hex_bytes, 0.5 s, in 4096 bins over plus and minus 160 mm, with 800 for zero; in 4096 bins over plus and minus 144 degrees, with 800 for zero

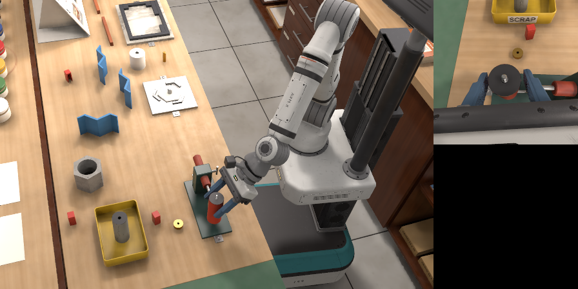R 76 1150 742, -62 73 -28, -41 0 91, 54. Camera 1256, 6 77 64, 100 -7 0

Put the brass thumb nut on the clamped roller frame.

8588155827FC7EA7FD73B
